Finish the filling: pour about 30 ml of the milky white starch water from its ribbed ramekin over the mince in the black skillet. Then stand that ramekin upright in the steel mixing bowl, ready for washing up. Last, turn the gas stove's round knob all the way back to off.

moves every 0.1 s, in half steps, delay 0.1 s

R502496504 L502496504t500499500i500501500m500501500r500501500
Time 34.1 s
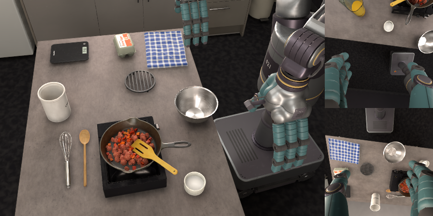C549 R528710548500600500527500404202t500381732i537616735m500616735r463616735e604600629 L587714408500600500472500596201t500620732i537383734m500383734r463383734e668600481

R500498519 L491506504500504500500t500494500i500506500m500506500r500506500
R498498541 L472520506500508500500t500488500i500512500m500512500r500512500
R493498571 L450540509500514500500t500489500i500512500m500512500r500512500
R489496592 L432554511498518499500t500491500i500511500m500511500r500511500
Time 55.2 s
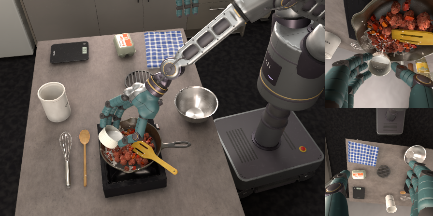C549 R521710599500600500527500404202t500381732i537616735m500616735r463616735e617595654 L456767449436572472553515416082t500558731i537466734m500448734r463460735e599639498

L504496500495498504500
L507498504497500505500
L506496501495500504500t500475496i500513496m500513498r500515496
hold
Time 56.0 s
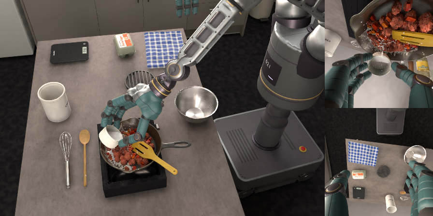C549 R521709599500600500527500404202t500381732i537616735m500616735r463616735e617595654 L456767449432567471552516416082t500558732i537466734m500448734r463461735e594639516

hold
hold
hold
hold
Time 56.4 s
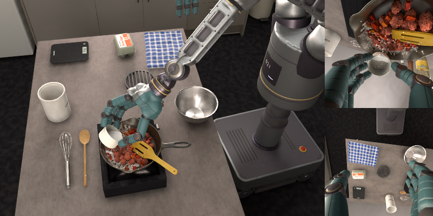C549 R521710599500600500527500404202t500381732i537616735m500616735r463616735e617595654 L456766449432567470552515416082t500558732i537466734m500448734r463461735e593639517

hold
hold
hold
hold
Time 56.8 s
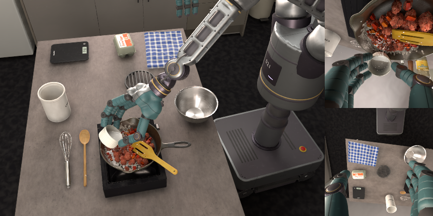C549 R521710599500600500527500404202t500381732i537616735m500616735r463616735e617595654 L456766449432567469552515416082t500558732i537466734m500448734r463461735e593639518

hold
hold
L504512505503500495500
L501512506506500490500
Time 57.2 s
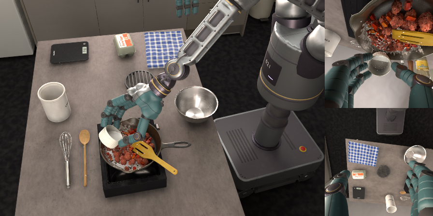C549 R521710599500600500527500404202t500381732i537616735m500616735r463616735e617595654 L456767449432567470552515416082t500559732i537466734m500448734r463461735e593639518

L494490494508500491500
L492472490506502490500
L495474492508502486500
L498484496511502486500
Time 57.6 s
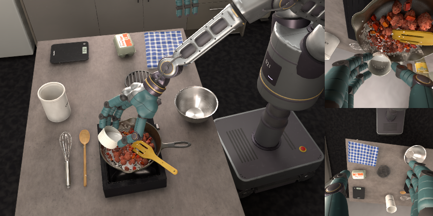C549 R521710599500600500527500404202t500381732i537616735m500616735r463616735e617595654 L455767449438573471554513417082t500558732i537467734m500448734r463461735e599640498

L497486493512502484500
L498484496515502476500
L508476503517502468500
L525464513518502467500
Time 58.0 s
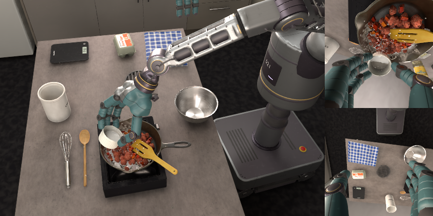C549 R521709599500600500527500404202t500381732i537616735m500616735r463616735e617595654 L455765448452585478556510418082t500558732i537466734m500448734r463461735e601649483

L543454522518502467500
L557446529516500467500
L568448538515500469500
L578466553509500478500
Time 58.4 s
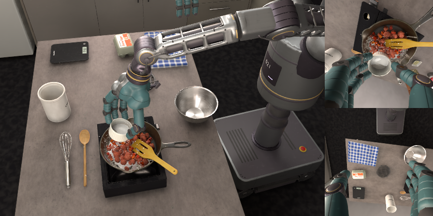C549 R521709599500600500527500404202t500381732i537616735m500616735r463616735e617595654 L465757452473596489558507418082t500559732i537466734m500448734r463461735e598657481

L586482566505500484500
L594492573503500488500
L593492575504500490500
L591496573504500490500
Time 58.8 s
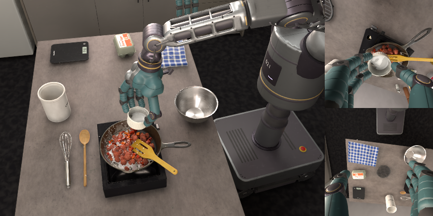C549 R521709599500600500527500404202t500381732i537616735m500616735r463616735e617595654 L482754465482598493558504418082t500558732i537466734m500448734r463461735e605645481

L590496571505500489500
L590496571505500489500
L590496571506500490500
L591496573506500490500
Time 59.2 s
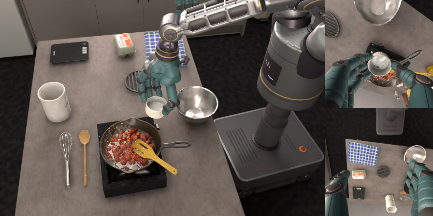C549 R521710599500600500527500404202t500381732i537616735m500616735r463616735e617596654 L499754480486599494558503419082t500558732i537466734m500448734r463461735e615630482

L592496572505500489500
L592498572505500489500
L592498572505500489500
L590498571505500489500
